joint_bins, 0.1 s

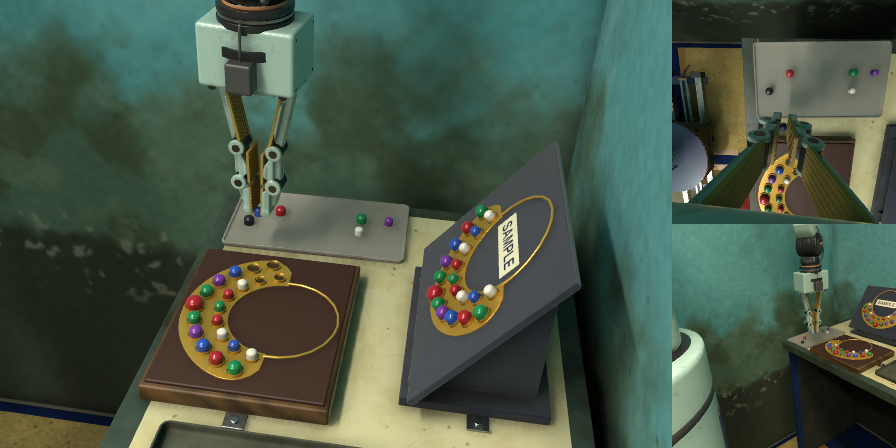R joints -31 56 100 2 24 -53, 715 409 83, 0 1 -100, 99 -13 0, 10. Torso joints 228. Camera 933 -467 639, -11 83 -55, 99 15 3

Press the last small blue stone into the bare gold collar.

134 127 131 128 126 122 0 128
